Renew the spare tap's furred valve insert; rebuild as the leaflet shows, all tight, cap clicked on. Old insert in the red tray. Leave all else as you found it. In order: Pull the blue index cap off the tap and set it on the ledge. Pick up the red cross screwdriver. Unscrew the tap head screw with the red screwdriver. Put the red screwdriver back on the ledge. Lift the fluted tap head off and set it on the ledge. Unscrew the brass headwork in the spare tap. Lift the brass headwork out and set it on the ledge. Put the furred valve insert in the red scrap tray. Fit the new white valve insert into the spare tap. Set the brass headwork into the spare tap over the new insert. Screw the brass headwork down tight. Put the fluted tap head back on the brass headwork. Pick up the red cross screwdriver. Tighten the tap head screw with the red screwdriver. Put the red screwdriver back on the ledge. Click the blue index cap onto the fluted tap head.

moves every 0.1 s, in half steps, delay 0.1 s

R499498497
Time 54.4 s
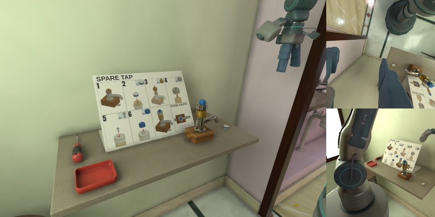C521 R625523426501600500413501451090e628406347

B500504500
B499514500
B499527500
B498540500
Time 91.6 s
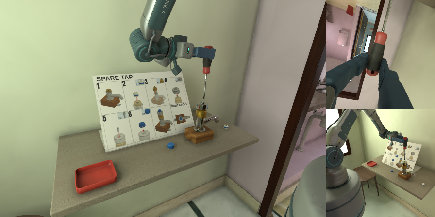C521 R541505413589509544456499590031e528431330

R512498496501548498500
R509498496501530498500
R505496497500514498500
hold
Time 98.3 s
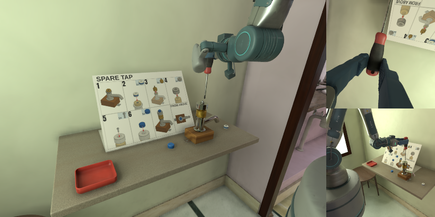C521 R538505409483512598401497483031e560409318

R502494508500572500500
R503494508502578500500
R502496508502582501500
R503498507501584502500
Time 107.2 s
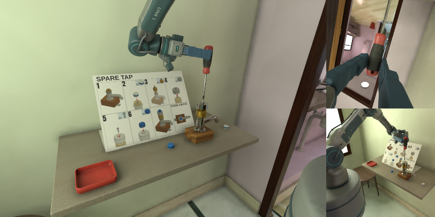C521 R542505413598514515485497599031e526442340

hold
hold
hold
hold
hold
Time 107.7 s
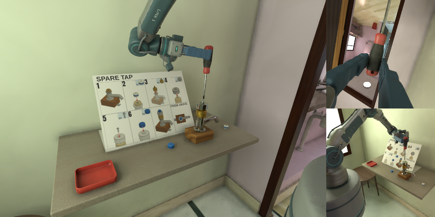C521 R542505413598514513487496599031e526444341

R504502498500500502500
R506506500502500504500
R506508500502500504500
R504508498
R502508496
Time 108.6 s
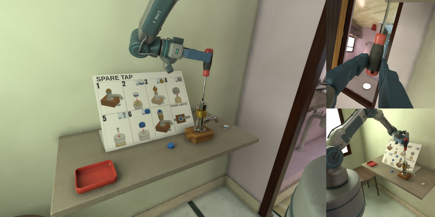C521 R542508413598516514486496599031e526444341

R496500500500452502500
R492500498500438502500
R492500498499432502500
R491500496499430502500
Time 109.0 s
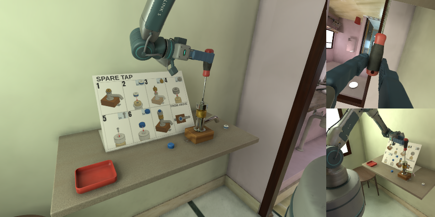C521 R541508413588515545455495589031e528433332

R491500495497430501500
R492498494497430500500
R494498491497430500500
R496498491497430500500
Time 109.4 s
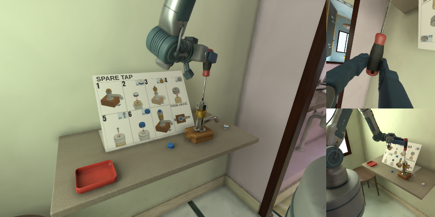C521 R539508412554515583417495555031e536419321

R497498490497430499500
R498498490499432498500
R499498490499432498500
R499498490498432498500
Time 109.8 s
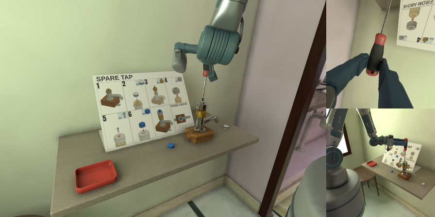C521 R537508410506515599400495507031e551411317

R500498490498434498500
R501498490500436496500
R502498490501436496500
R503498491501434498500
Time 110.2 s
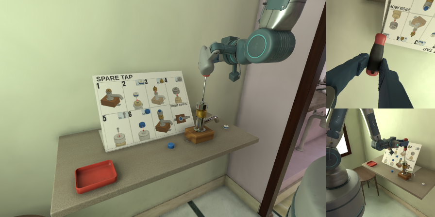C521 R537508408459516590409494460031e569409321

R504498491503430499500
R504498491504428498500
R505500491504428498500
R506500492504428499500
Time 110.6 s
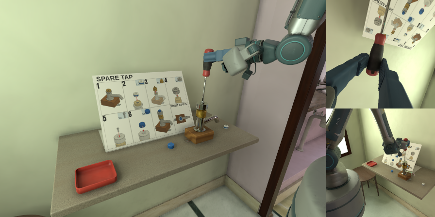C521 R537509405421516559439494421031e584413328

R506500491504430499500
R505500493504430498500
R506500494502428499500
R505500495502432502500
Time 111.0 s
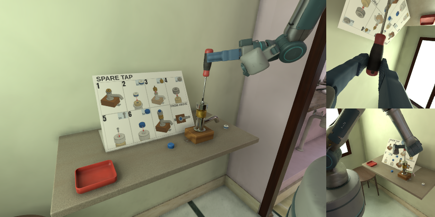C521 R539509404402516512487495401031e592423340

R506500496502440502500
R502502496502454500500
R501502496502468500500
R499498496502482500500
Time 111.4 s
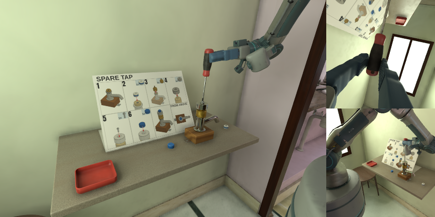C521 R541509403406516469530495405031e591436352

R499494498
R498486499
R498478499499500502500
R497478497499504502500
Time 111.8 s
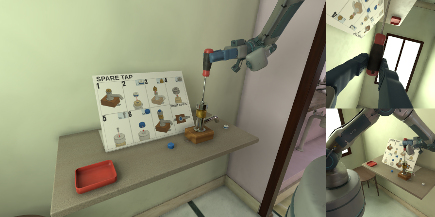C521 R541508403409517462538495407031e590439354

R497486497501512503500
R496494499502528501500
R494496500500548500500
R492494500500564500500
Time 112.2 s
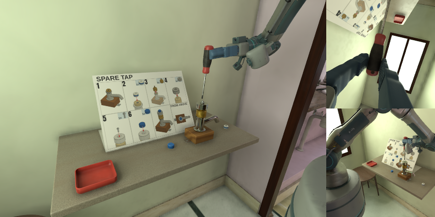C521 R541506403406516471529496404031e591434351

R490494501500576500500
R490496504500582498500
R491498505500586498500
R494498506499584498500
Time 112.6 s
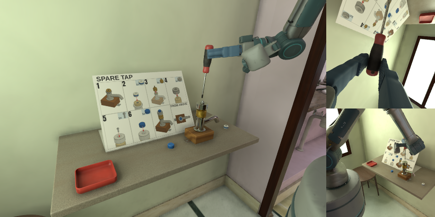C521 R538505404404515522477496403031e591419336

R495498507497578499500
R496498508497574499500
R495498507500570500500
R495496506500568500500
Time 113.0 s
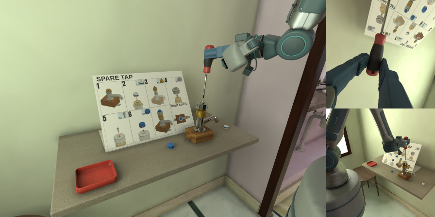C521 R537506406431516571428495431031e581409322

R496494509500566500500
R497494507500564500500
R497496508500564500500
R498494508502566500500
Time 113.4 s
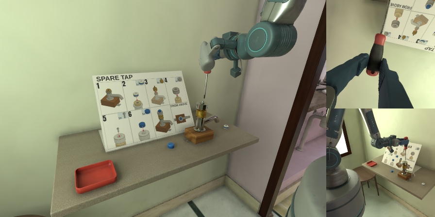C521 R538506408471517594404495472031e565407316

R497494508502568500500
R498494508502572500500
R499496510502578500500
R503496510500582500500
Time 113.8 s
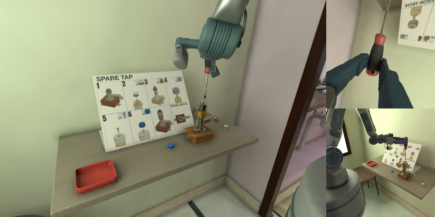C521 R539505410519516597402496520031e549410314

R503496507501584502500
R506496506503584501500
R508498506503586500500
R510498504501582498500
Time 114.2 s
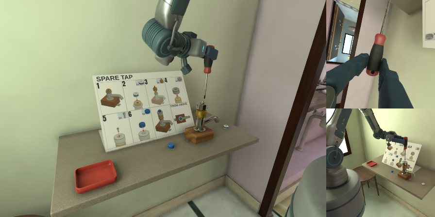C521 R540505412570517569430496572031e534421323

R509498501500574500500
R510498498500560500500
R509498498501540498500
R507496497500522498500
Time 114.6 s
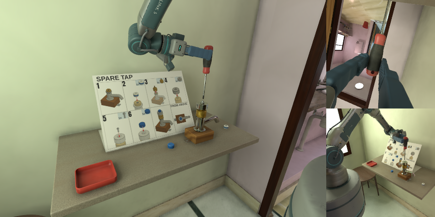C521 R541505413596517523477496597031e527439337

R504496497502510498500
hold
hold
hold
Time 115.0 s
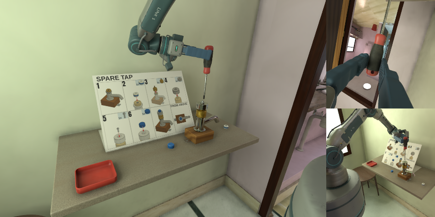C521 R542505413598516513488496599031e526444341

R500486500500496500500
R494476500498492498500
R472472498491472493500
R448478497483450486500
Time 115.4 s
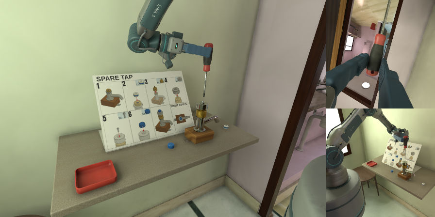C521 R541503413597515517483497599031e527442340

R427486489477436483500
R416496483473434481500
R409508479473434479500
R403514476474436478500
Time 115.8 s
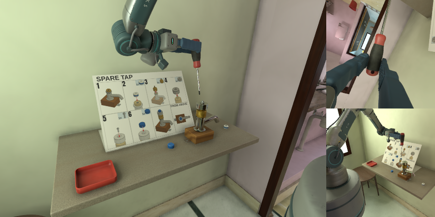C521 R525501411582509556443518580031e523433327

R401520468472436476500
R399524460472436475500
R398528452472434473500
R399532446473434473500
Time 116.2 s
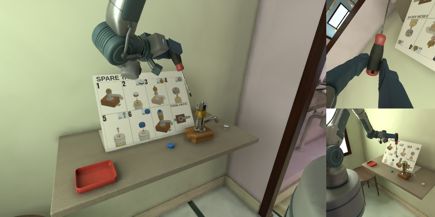C521 R504506404551511586420543542031e520427315

R402536441474436472500
R403540434474436471500
R407544426474436467500
R411546420476436467500
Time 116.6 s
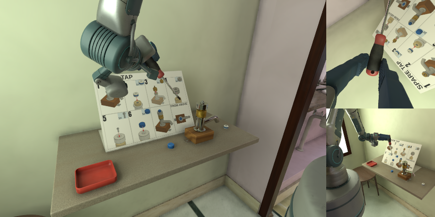C521 R482514391511522597423564494031e520421305

R417548415478436465500
R425548411479436465500
R434550410480436465500
R441550409481436465500
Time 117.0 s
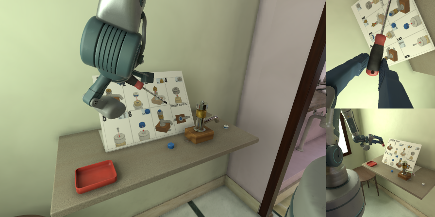C521 R465525373475538589454576455031e521418298

R450550410482436462500
R460550411485436461500
R468550418488438461500
R472548423488438463500
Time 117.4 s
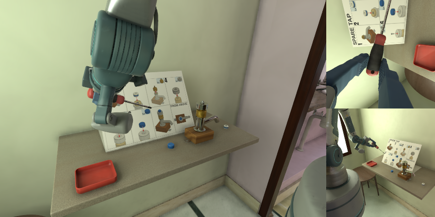C521 R455537354453557567502577436031e523415295

R468548430486438461500
R457544442485440461500
R431538465477448466500
R410528487472456470500
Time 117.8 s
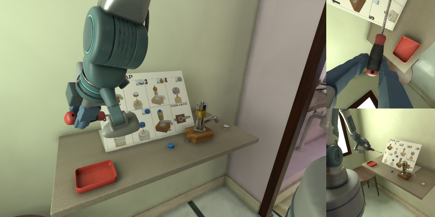C521 R447547340449577539549563440031e523415296

R400522510469460473500
R403520523472462473500
R424526527482452472500
R460542531495442469500
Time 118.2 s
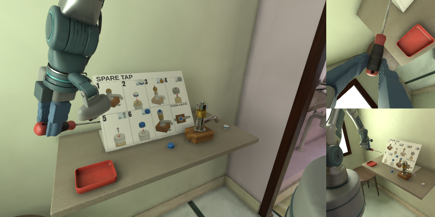C521 R427554342461592508577537449031e514426304

R491552534506438468500
R510554538514438464500
R519554546517440463500
R518554555519440460500
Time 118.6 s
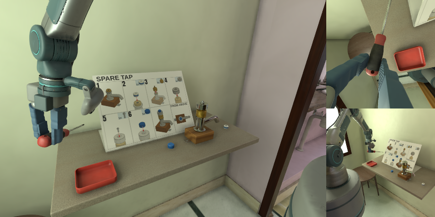C521 R426565349485599499598515491031e503442313

R517556569522444460500
R514556577524446459500
R514556576524452460500
R513554566523460464500
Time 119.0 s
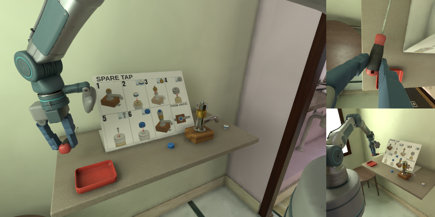C521 R428577363513598513594484530031e494463317

R510550541517476475500
R508544517509488489500
R505532504
R502520501
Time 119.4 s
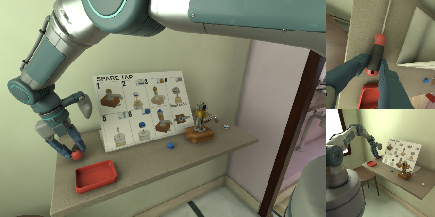C521 R430588371525594525584466542031e489482317

R501508498
hold
R503502497
R503502497498500499500
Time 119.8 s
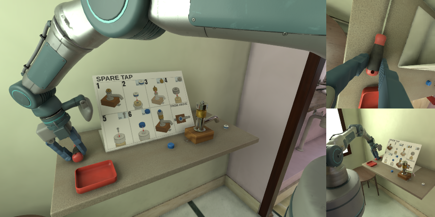C521 R429589371524594526584467542031e488484317

hold
hold
R504502498500500500512
hold
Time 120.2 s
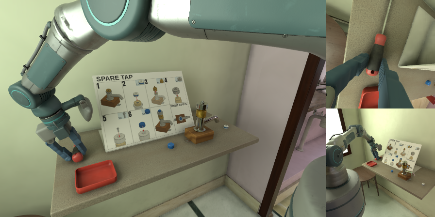C521 R429589371525593526584466542031e488485317

hold
hold
hold
hold
hold
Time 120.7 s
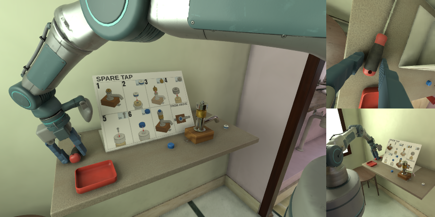C521 R429590371525593525584466542043e488485317

hold
hold
R504496498
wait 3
R504484501
R507472501
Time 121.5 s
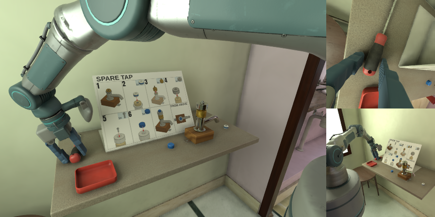C521 R430590371525593525584466542043e488484317

R507456501
R506454499497500500503
R511470499488502495500
R518492500480502489500
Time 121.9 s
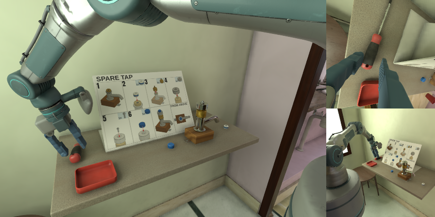C521 R430582371525594524584467542046e489478317

R516502500485502490500
hold
R505496497
R505498496500500500500
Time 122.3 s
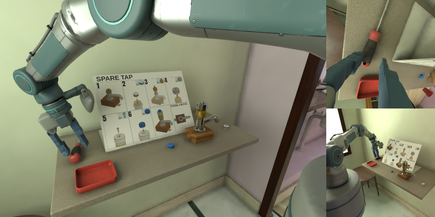C521 R432582371530594516583466544046e490484320

R504498498
hold
hold
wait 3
R499514494500514500500
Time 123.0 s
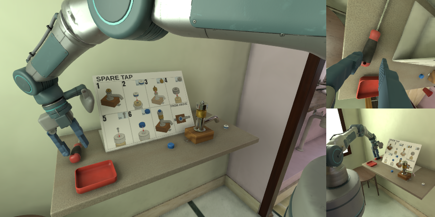C521 R432583371530594516583466544046e490484320

R496532489500526500500
R498546489500520500500
R500540493
R500528496
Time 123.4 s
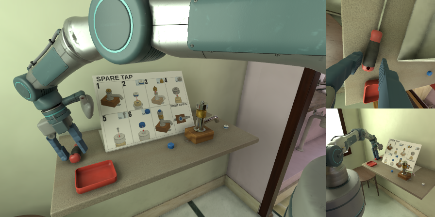C521 R431589370532594512588466534046e489494320

R500518496
R502518497498500499460
R504516498499500497460
R505516499502500497460
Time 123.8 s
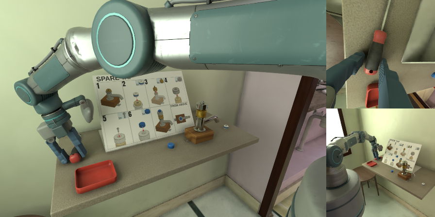C521 R430591370530595511588468534041e489499320

hold
hold
hold
hold
hold
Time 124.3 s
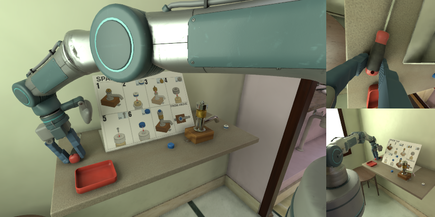C521 R429592369530594512588467534032e488500319

R512500500
R512486500
R509462496497504501500
R502432489498508508500
R496406475494514518500
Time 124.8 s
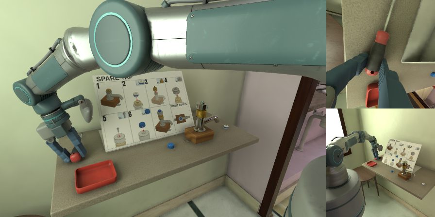C521 R430589369532594511588466533032e489496320

R496396457489524524500
R493394441486536533500
R491400432484544539500
R488408434484550541500
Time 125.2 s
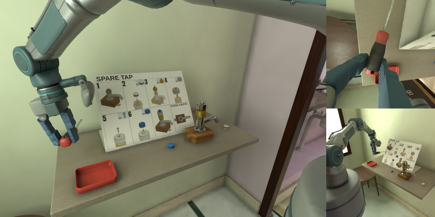C521 R428570361516599501597484519032e494466319

R487416441486554540500
R483422454487558540500
R482426466488560539500
R485428479489564538500
